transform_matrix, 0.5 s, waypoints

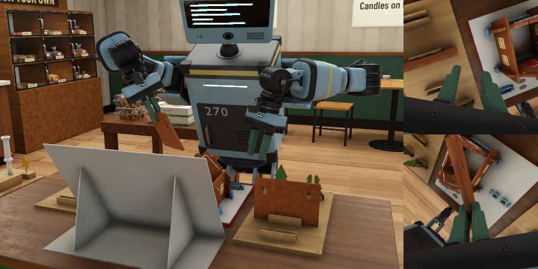R 543 -87 267, -18 39 -90, 68 -61 -40, 6. L 539 216 182, 12 -20 -97, -49 -86 12, 32. Base. Camera 1628 480 515, -90 -35 -24, -36 93 -1
right matrix: 0.707 0.684 -0.179 0.543 0.689 -0.611 0.389 -0.087 0.156 -0.399 -0.904 0.267; gripper: 0.006
left matrix: 0.861 -0.494 0.122 0.539 -0.467 -0.862 -0.200 0.216 0.204 0.115 -0.972 0.182; gripper: 0.032
base: 0.000 0.000 0.000

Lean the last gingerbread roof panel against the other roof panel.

right matrix: 0.908 0.395 -0.140 0.530 0.402 -0.725 0.559 0.032 0.119 -0.564 -0.817 0.266; gripper: 0.000
left matrix: 0.621 -0.773 0.130 0.551 -0.701 -0.622 -0.349 0.306 0.350 0.126 -0.928 0.197; gripper: 0.035
